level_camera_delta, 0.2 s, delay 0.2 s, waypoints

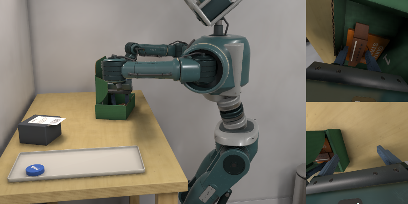R -136 446 1779, -16 97 -17, 11 19 98, 110. L -148 480 1610, 3 98 18, -99 0 13, 49. Base. Camera 512, 0 27 96, 100 0 0

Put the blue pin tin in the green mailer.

R500504500503500499500 L499457500500500500500 B499500500
